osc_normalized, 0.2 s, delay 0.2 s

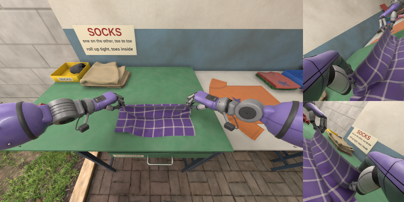R 495 -189 888, 33 32 -89, 63 63 46, 0, tips 14 45 123, 22 51 126, 4 51 125, -13 47 122. L 491 152 888, 33 -32 -89, -63 63 -46, 0, tips 13 -50 120, 21 -55 125, 4 -55 124, -13 -50 121. Base. Head 0 48. Camera 173 0 1286, 67 0 -74, 0 -100 0

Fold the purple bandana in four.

[-0.071, 0.005, -0.060, 0.006, -0.012, -0.003, 1.00, 0.000, 0.000, 0.000, 0.000, 0.000, 0.000, 0.000, 0.000, 0.000, 0.000, 0.000, 0.000, -0.069, 0.002, -0.059, -0.025, -0.012, -0.002, 1.00, 0.000, 0.000, 0.000, 0.000, 0.000, 0.000, 0.000, 0.000, 0.000, 0.000, 0.000, 0.000, 0.000, 0.000, 0.000, 0.000, 0.000]
